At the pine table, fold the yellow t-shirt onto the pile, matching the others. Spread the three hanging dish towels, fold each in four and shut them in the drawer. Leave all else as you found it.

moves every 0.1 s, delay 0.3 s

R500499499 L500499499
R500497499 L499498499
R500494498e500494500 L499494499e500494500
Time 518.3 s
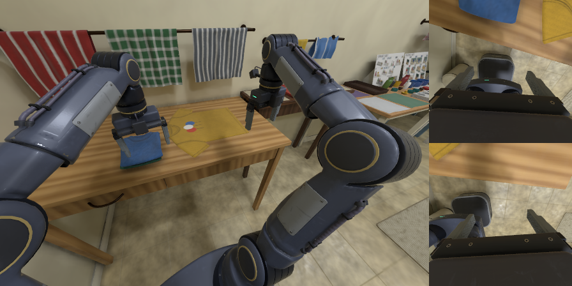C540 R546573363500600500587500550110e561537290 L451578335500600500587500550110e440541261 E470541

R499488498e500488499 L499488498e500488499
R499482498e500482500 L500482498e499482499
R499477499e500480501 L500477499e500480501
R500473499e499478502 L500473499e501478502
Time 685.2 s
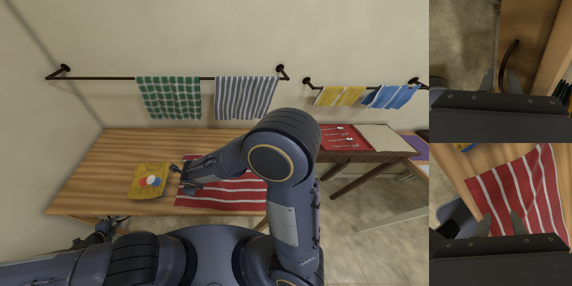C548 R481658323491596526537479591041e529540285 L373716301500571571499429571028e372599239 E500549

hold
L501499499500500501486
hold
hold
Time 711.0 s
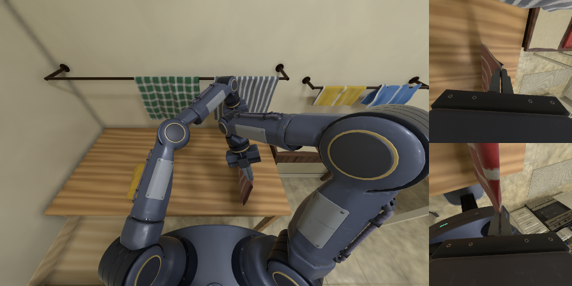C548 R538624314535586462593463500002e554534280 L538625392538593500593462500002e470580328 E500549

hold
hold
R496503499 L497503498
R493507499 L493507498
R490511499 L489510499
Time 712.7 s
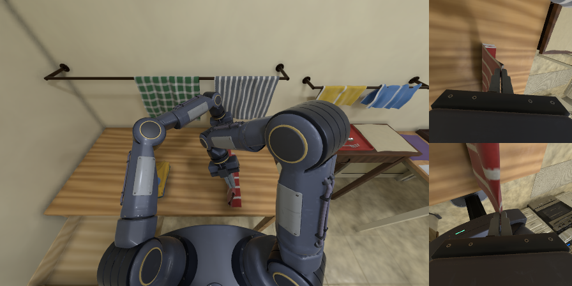C548 R521641314536585462592461500002e539539290 L522642391539592500592461500002e451581331 E500549

R483516499500500499500 L483515499
R483516499 L483516499500500499500
R483516499 L483516499
R483516499500500499500 L483516499
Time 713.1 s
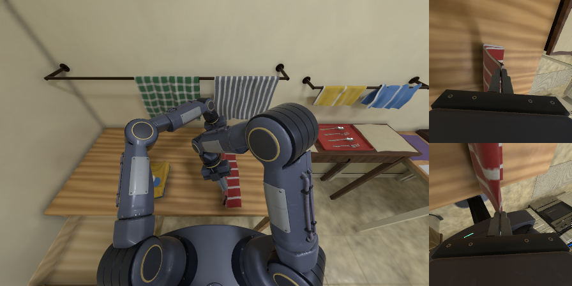C548 R514648314537585462592460500002e532543294 L514649392539592500592461500002e444583331 E500549

R483516499 L484516499
R484516499 L483516499500500499500e485511501
R485516499 L484516499e485512501
R485517499 L484516499500500499500
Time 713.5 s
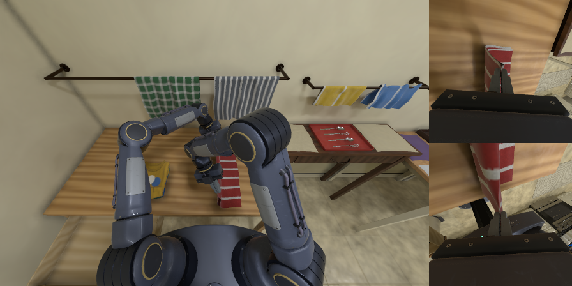C548 R507655314538584462591459500002e524548297 L507656392540592500592460500002e438585330 E500549

R484518499500500499500 L484517499
R484518499 L485517499500500499500
R484518499501500499500 L485518499
R485517499 L484517499
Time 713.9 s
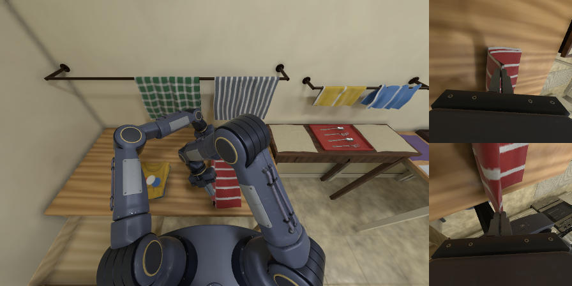C548 R500663314538584462591459500002e518554300 L500663391541591500591459500002e432589330 E500549

R485517499 L485516499501500499500
R485517499500500499500 L485516499
R484517499 L484517499
R484516499 L483517500500500499500
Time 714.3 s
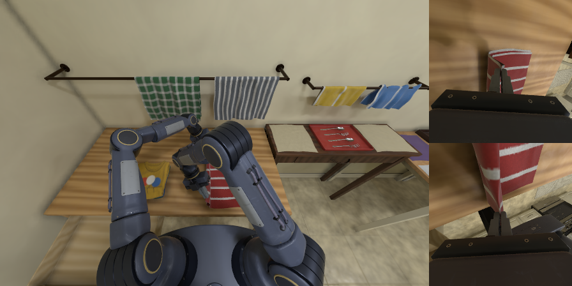C548 R494670314539584463591458500002e511561302 L494671392542591500591458500002e428593330 E500549

R484516499500500500500 L483516499
R484515499500500499500 L484515499500500499500
R483515499 L483514499500500499500
R482515499500500499500 L482514499
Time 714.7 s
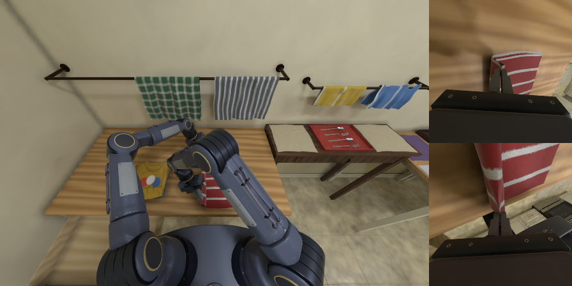C548 R487677314540583463590456500002e504568304 L487678392544590500590456500002e423597329 E500549

R482514500501500499500 L482513499500500499500
R484513499501500498500 L484513499500500498500e489516497
R486510499 L486510499
R489508499500500499500 L489507499
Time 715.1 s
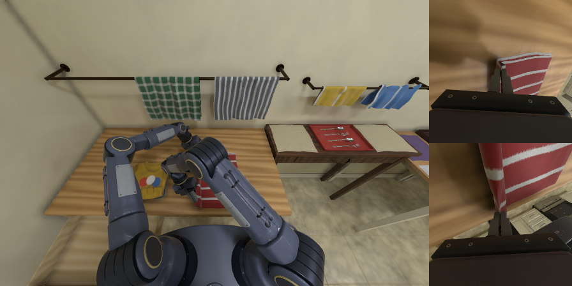C548 R479684314542583462589455500002e499576304 L479684391545589500589455500002e419601328 E500549

R493505499 L493504499
R497502499 L497502499
hold
hold
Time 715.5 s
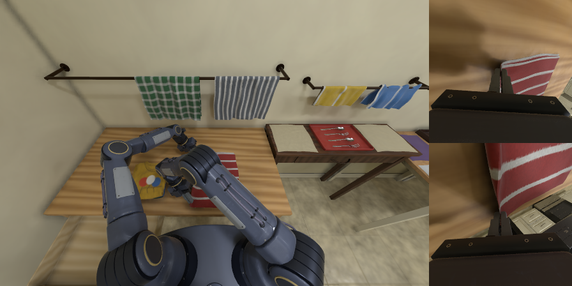C548 R474687314544582463588453500002e494584304 L474688391547588500588453500002e415605327 E500549

hold
R501500499 L501499499500500499500
hold
R502500499
hold
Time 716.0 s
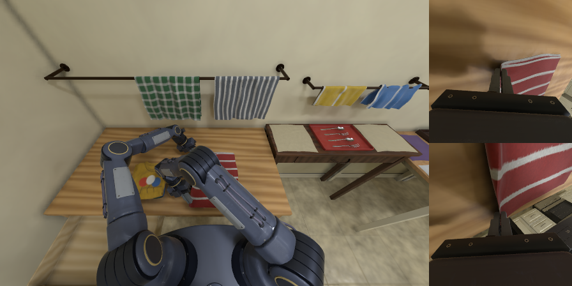C548 R473688314543582463588453500002e493585304 L473689392546589500589454500002e414605327 E500549

hold
hold
R501500499500500500510 L500499499500500500510
R501499499500500500507 L500499499500500500506
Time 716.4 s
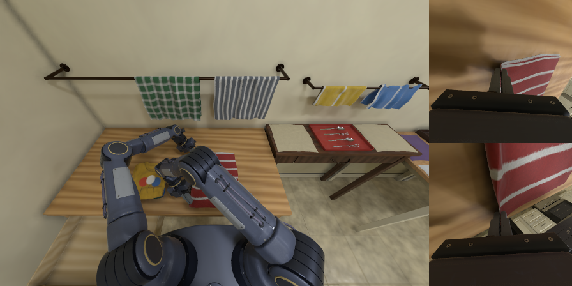C548 R473688314543582463588453500002e494585304 L473689391547588500588453500002e414606327 E500549

hold
hold
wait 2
R500500499500500500506 L501499499501500501508
hold
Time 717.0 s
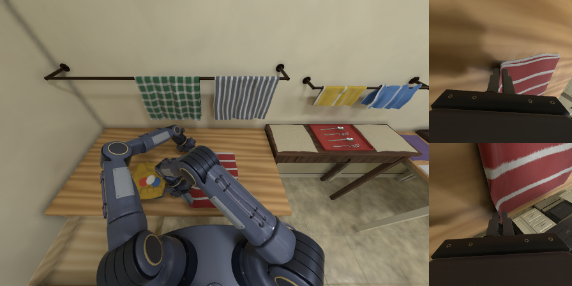C548 R473688314543582463588453500009e494585304 L473689392547588500588453500007e414606327 E500549

L501498499500500500500
hold
hold
hold
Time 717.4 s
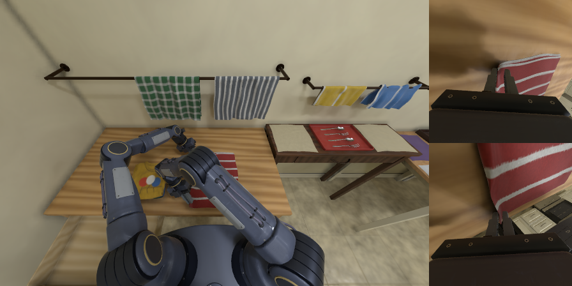C548 R473688314544582463588453500009e493585304 L473689391547588500588453500015e414605327 E500549

R501499499500500500508 L500499499500500500507
hold
hold
R501499499
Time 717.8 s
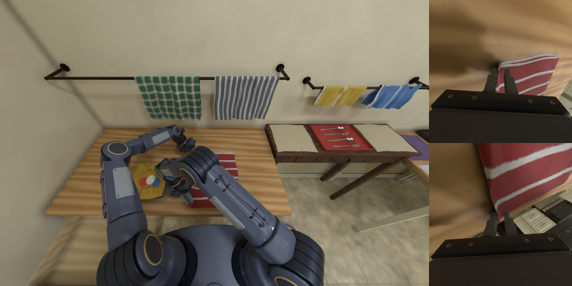C548 R473688314544582463588453500021e493585304 L473688392547588500588453500021e414606327 E500549

R499495499501500502500 L499496499500500501500
R495490499501500504500 L495491499500500503500
R492484499502499507503 L492484499501500506504
R491479499502499509500 L489480499501500508500
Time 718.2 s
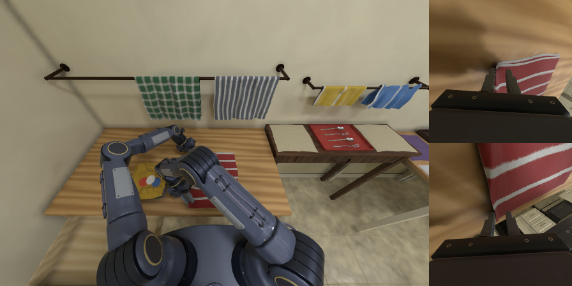C548 R473688314544582463588453500023e493585304 L473688392547588500588453500022e414606326 E500549

R493478500502497511505 L491479499500498508506
R498483500502493510500 L496484498498494506500
R504488501501490508500 L500489497497491505500
R507490502501488507500 L501491495496489504500
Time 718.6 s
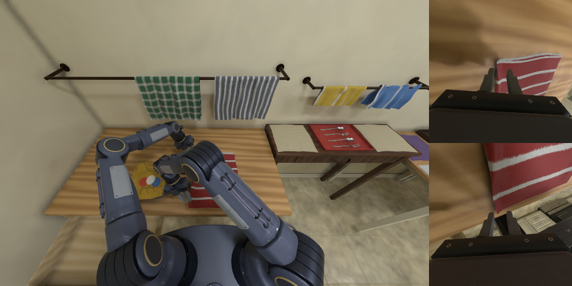C548 R469681314535587465593463500028e496578303 L469682392540592501592460500028e414599326 E500549

R511491504501487508504 L502491494497488504503
R514491505501487508500 L502492492497488504500
R516491506501488507500 L503492491497488505500e504487498
R518492507501488507500 L502493490497488505500
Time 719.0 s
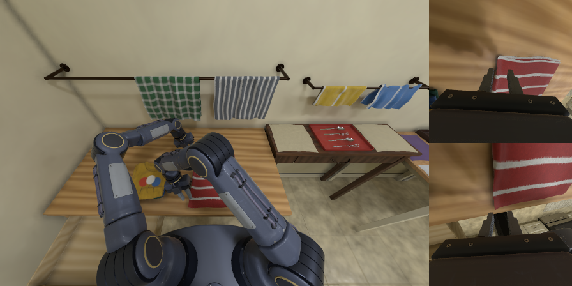C548 R471676315529591471596474514032e502570302 L468678390533594501593467514031e416592325 E500549

R520493507501487507503 L502494489497488504504
R522494508501487507500 L503495488497488504500
R522494509501488507500 L504494487497488504500
R523495510501488508500 L503495487496488504500
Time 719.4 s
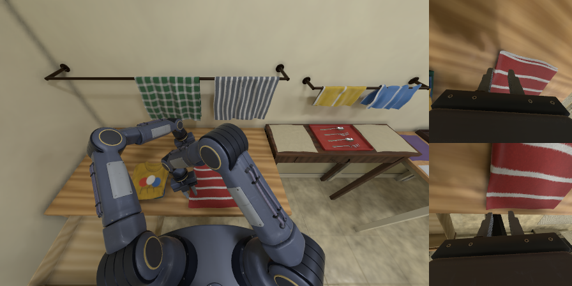C548 R477673318524594477594484530035e509563302 L469676387527596502591474532035e418586324 E500549

R523496510501487508504 L503496486496488504503
R523496510501487507500 L503497487497488504500
R522497510501488507500 L503497487497489505500
R521498509501488507500 L502498487497489505500
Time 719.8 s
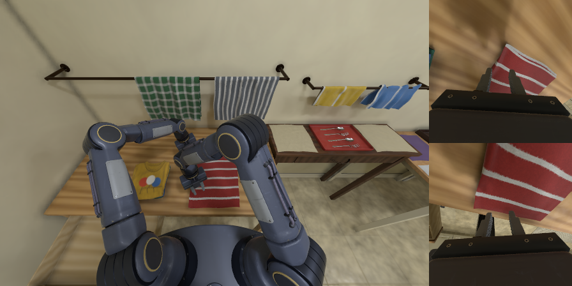C548 R485672322518597482589492545035e519557304 L469674383522598502586480546035e420580322 E500549

R521499509501487506500 L502499487497488504503
R521499511502486504500 L502500485498486503500
R521500512502486503503 L503499484499486502500
R522501513502486503500 L503500482499486502500
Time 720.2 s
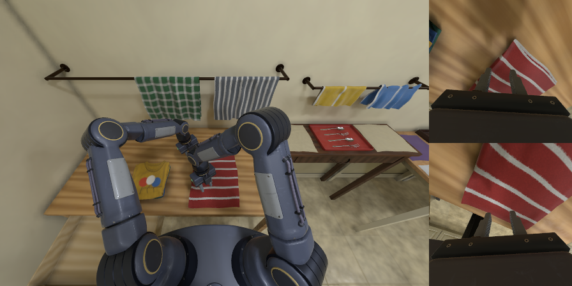C548 R495671327510599486578501562039e530553307 L470673377514599500577489563041e424575321 E500549

R523502514502486502504 L503501482499486503500
R524503515502486502500 L503502480499486503500e506491495
R523503516502486502500 L503502480499486502500
R524504516502486502500 L502503479499486502500
